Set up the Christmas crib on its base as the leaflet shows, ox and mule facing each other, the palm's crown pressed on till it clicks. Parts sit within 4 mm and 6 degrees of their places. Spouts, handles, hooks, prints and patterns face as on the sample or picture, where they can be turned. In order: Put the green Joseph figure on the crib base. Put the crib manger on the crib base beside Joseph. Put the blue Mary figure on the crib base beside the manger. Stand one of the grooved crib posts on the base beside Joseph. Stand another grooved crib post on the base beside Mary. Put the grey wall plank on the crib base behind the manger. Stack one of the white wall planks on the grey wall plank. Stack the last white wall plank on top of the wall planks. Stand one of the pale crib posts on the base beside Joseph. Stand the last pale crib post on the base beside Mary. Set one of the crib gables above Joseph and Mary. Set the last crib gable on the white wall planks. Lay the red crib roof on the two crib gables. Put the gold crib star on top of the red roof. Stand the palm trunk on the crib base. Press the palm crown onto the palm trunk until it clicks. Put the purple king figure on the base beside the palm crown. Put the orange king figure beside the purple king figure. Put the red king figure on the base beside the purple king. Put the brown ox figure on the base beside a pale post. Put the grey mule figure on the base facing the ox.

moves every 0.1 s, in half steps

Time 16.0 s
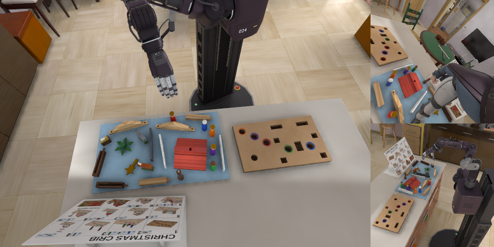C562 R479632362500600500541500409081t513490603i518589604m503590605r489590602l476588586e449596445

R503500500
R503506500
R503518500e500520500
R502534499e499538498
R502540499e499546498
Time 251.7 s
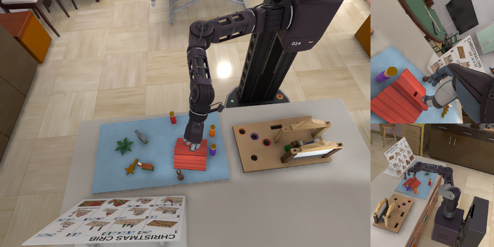C562 R496681328475597502492500400030t513518604i520560605m506560605r492534555l482533550e507631417

hold
hold
hold
hold
hold
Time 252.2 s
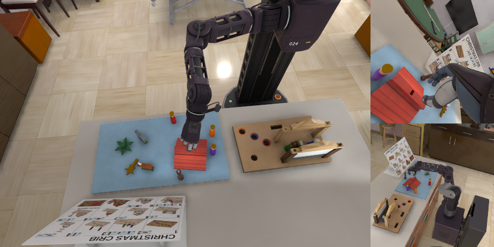C562 R495680328475597502492500400030t513518604i520560605m506560605r492534555l482533550e505631417

hold
hold
hold
R503526500t500498500i500502500m500502500
R503554500
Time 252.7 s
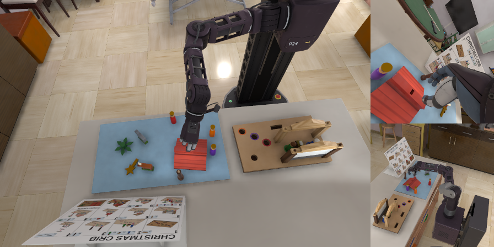C562 R495681328475597502492500400030t513518604i520560605m506560605r492534555l482533550e505631417

R501562502i500502500
R503548500
R504526502
R503508503
hold
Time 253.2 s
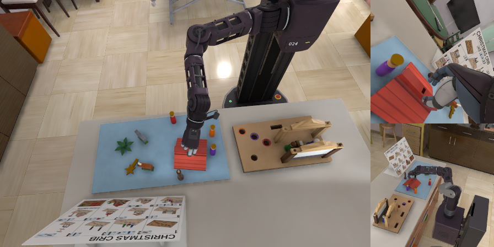C562 R495693328475597502492500400033t513516604i520562605m506562605r492534555l482533550e505634416

hold
R500516500499500498500
R500532500
R500534500
R501526502
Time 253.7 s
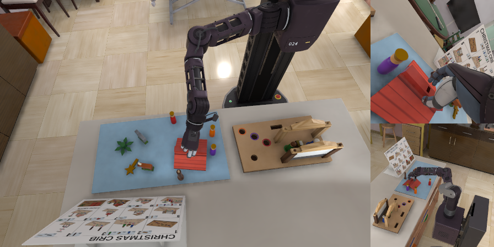C562 R494698328476597502492500400033t513516604i520562605m506562605r492534555l482533550e506635415

R504514502500500500500
hold
R503498500
hold
Rt500505500i500495500m500495500
hold
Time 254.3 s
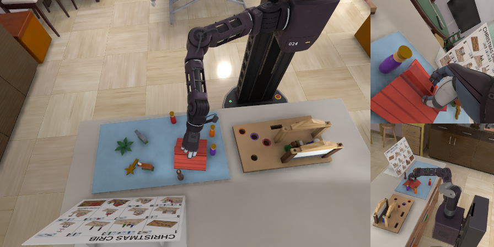C562 R494700328476597502492500400029t513518604i520560605m506560605r492534555l482533550e506636414

Rt500505500i500495500m500495500
Rt500504500i500495500m500495500
Rt500503500i500495500m500495500
Rt500503500i500495500m500495500
Rt500501500i500499500m499500500
Rt501511497i499496498m499496498r500500499l500500499
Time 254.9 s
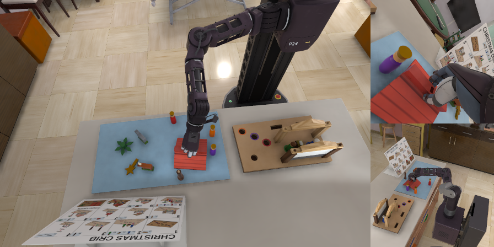C562 R494700328476597502492500400020t513522605i520554606m505554605r492534555l482533550e506636414

Rt502521493i498491497m499492496r500500497l500500498
Rt503526490i498488496m500488495l501500498
R501494502l501501498
R501472502t502525490i499486495m500488495r500500498l501501498
R503446500r500500498
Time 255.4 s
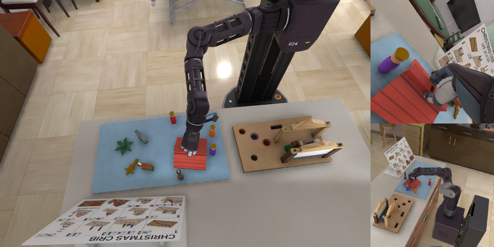C562 R494697328476597502492500400017t513525604i520553605m506554605r492534552l483534547e506635415

R503418500i498486495r500500498l500500498
R503398500r500500498l500500498e497472513
R508390501500498500500
R517390502500494500500t503525490r500500498l500500498
R535396502502486499500
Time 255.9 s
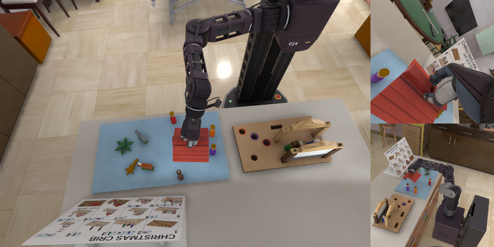C562 R496674328476597501494499400017t512524604i520553605m506554605r492534549l482534544e505630418

R555408502500476500500
R574432502500468500500m498487494r499501499l500501499
R583458505500464500500
R588476504500462500500
R588488504500462500500e503490495
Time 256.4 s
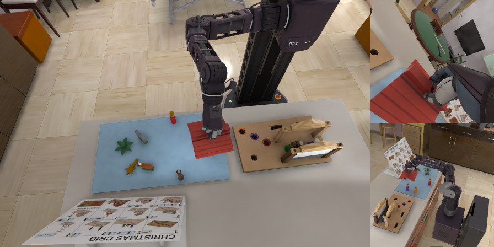C562 R516658329476597494525500403017t513524604i520553605m505554605r491535548l482534543e505626418

R588492504500462500500r500501499l500501500e505488491
R588492504500462500500
R588492504502462499500
R588492504502462499500
R585492503500462500500
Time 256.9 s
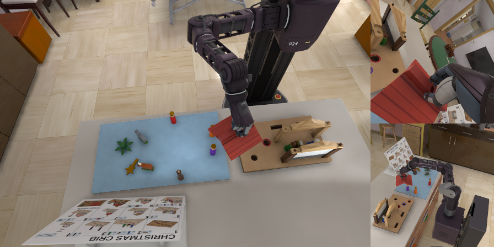C562 R538656329480597487556500417017t513524604i520553605m505554605r491536547l482535543e507624414

R587492502500462500500
R587492502500462500500e517484473
R588490504499462498500e519484472
R586490505499462498500e520486471
R585492503500462500500e524488466
